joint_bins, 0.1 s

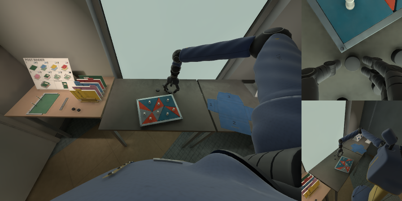R joints 93 40 -117 94 -65 0 84, 788 -282 25, 0 0 -100, 50 87 0, 50, tips 0 -37 176, 15 35 178, -15 35 178. Torso joints 738. Base. Camera 132 -14 765, 60 -6 -80, -11 -99 0

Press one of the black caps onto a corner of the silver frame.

129 128 126 128 129 128 128 68 128 128 128 128 128 128 128 128 128 129 128 128 128
